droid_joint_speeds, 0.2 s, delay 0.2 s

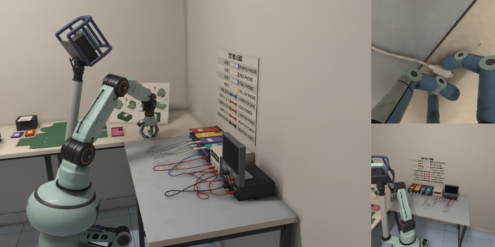R joints -49 27 85 -11 60 -43, 371 406 -2, 0 0 -100, -12 99 1, 31, tips 0 28 102, 19 10 132, -19 11 131. Torso joints 74. Base. Camera 125 -1567 710, 22 93 -30, 97 -24 -2

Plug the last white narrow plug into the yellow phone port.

[0.00, -0.01, 0.00, 0.00, 0.01, 0.00, 0.77, 0.000, 0.000, 0.000, 0.000, 0.000, 0.000, 0.000, 0.000, 0.000, 0.000, 0.000, 0.000, 0.00]
